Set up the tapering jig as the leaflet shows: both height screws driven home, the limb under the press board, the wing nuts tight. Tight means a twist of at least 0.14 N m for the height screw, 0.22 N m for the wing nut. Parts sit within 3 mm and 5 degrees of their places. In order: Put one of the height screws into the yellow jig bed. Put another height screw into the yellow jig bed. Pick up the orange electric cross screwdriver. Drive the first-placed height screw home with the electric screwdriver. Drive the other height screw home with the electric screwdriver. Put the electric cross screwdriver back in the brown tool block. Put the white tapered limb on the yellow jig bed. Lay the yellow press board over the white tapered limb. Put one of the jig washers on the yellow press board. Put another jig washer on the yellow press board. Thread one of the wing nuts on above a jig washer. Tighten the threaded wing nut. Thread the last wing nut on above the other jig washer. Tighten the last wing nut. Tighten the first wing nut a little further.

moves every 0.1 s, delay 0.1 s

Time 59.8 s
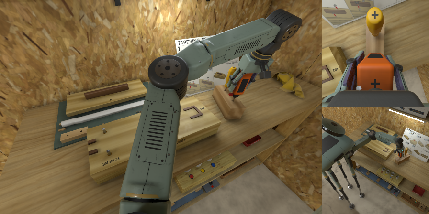C541 R586584377499597526600500505061e507548326

hold
hold
hold
R500492493
R501483485
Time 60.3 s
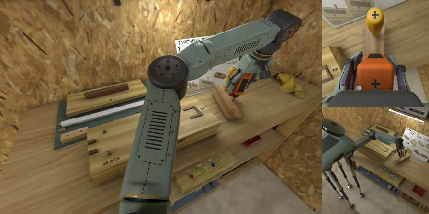C541 R586584377498597526600500505066e507548326

R501478481
R501479481
R500479482
R498479481500499500500
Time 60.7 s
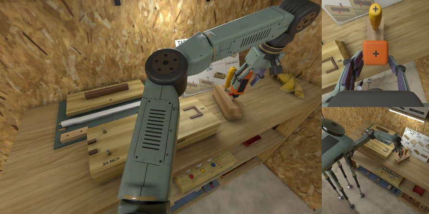C541 R586575369499597526600500505066e506543324

R485479479499494500500
R469482479498488500480
R454490485497483500500
R445498492497480500500
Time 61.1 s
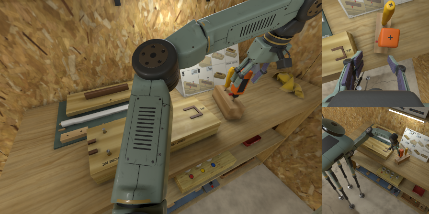C541 R577567361496597525599500517066e500538322

R442503497496477499500
R441505500496474499500
R443508503496473499500
R442509505496472498500
